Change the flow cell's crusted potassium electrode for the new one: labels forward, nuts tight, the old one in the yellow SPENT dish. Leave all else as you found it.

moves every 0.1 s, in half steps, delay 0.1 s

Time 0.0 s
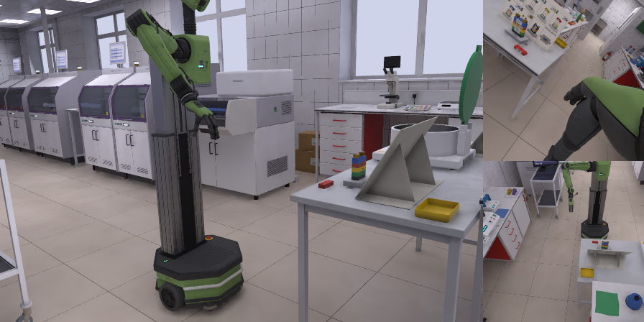C512 R464552634500600500581500442096t515488623i521606624m504606625r487607622e404443655

hold
Rm500498500
Ri498500500m500481499r500489501
Ri496500500m500456485r500458494
Ri495500500m502446462r502437467
Rm502461457r503451448
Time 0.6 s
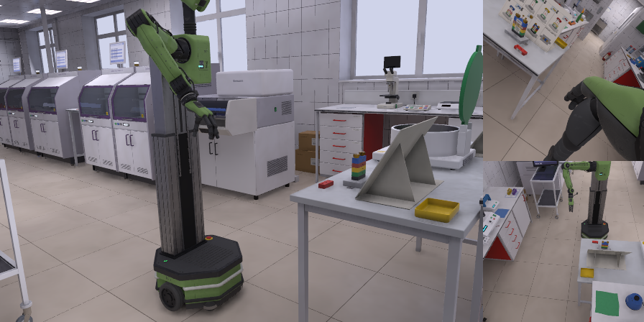C512 R464552634500600500581500442091t515488623i519605624m504582622r487588622e404443655

Ri498500500m502484471r502480459
Rr501497481
Rm500499494r500499493
Rt500501500i500499500m500500495r500500495
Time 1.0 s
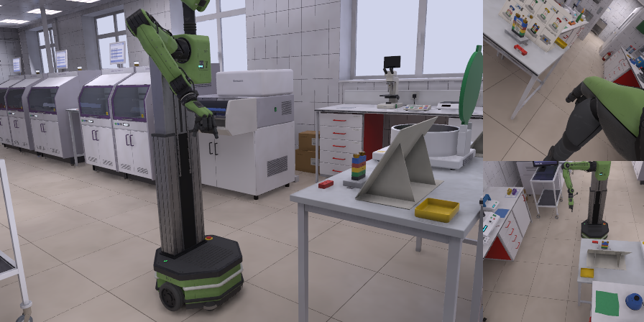C512 R464552634500600500581500442072t515488623i515605624m506544579r490540571e404443655

R496496496496502498500t500509501i500491501
R489490491491502493500t500514501i500488501
R479482487485504488500t500515501i500485501
R473478487480508484500t500513500i500486500
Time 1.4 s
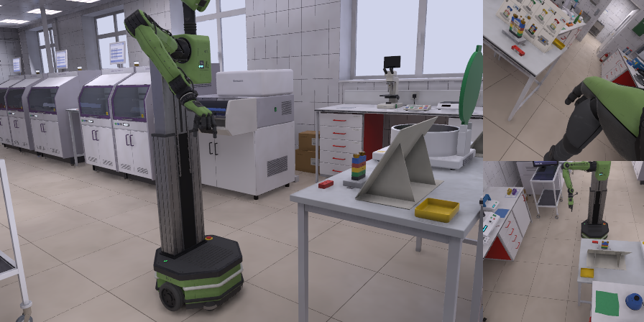C512 R463551632502600497581497441059t515497624i515596625m506544574r490540567e400444655

R475478491478510481500t500513500i500487500
R480480498478512483500t500502500i500498500
R489484505480512485500t501515499i501487499m500500499r500501498
R499486512481512488500t500503500i500495500m501500500r500500499
